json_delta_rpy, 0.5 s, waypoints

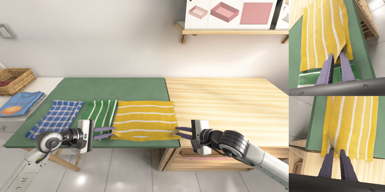R 416 -181 810, 54 35 -77, 82 0 57, 17. L 416 173 808, 47 -57 -67, -82 0 -57, 17. Base. Head 0 45. Camera 151 0 1339, 71 0 -71, 0 -100 0

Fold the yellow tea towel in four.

{"right": {"position": {"x": -20.2, "y": -16.7, "z": 2.8}, "rotation": {"roll": 0.0, "pitch": 0.1, "yaw": 0.0}, "grip": 0.19}, "left": {"position": {"x": -21.0, "y": 16.2, "z": 2.3}, "rotation": {"roll": 0.1, "pitch": 0.1, "yaw": 0.0}, "grip": 0.19}, "base": {"forward": -0.1, "left": 0.0, "turn_left": 0.0}, "head": {"pan": 0.0, "tilt": -0.1}}
